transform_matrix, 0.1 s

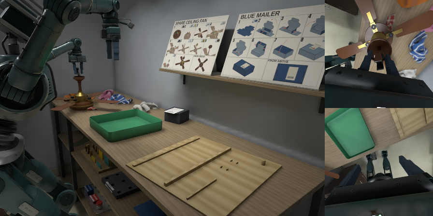R 404 -99 423, 0 0 -100, 0 -100 0, 110. L 338 664 276, 0 0 -100, 96 27 0, 36. Base. Camera 148 -1130 477, 42 87 -26, 90 -43 1
right matrix: 1.000 -0.001 0.001 0.404 -0.001 -1.000 0.001 -0.099 0.001 -0.001 -1.000 0.423; gripper: 0.110
left matrix: -0.273 0.962 0.004 0.338 0.962 0.273 0.001 0.664 0.000 0.004 -1.000 0.276; gripper: 0.036
base: 0.000 0.000 0.000

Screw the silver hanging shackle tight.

right matrix: 1.000 -0.001 0.000 0.405 -0.001 -1.000 0.001 -0.100 0.000 -0.001 -1.000 0.423
left matrix: -0.711 0.703 0.003 0.338 0.703 0.711 0.003 0.664 0.000 0.004 -1.000 0.276
